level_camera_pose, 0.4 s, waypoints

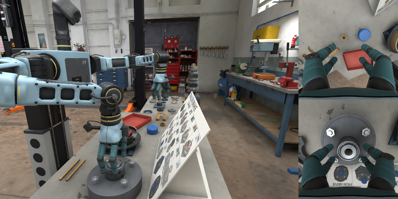R -117 321 453, 0 100 0, 15 0 99, 69, tips 19 -42 131, 19 43 131, -19 42 131, -19 -43 131. L 66 219 919, 0 100 0, -70 0 -71, 59, tips 19 38 132, 19 -37 132, -19 -37 132, -19 37 132. Base. Camera 1258, 0 25 97, 100 1 0
R471580363500600500515500599069t500500500i500500500m500500500r500500500 L517555480500600500430500429059t500500500i500500500m500500500r500500500 B500500500

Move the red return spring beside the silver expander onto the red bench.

R471557354500600500515500599068 L503556459500600500401500513065t500502500i500496500m500496500r500504500
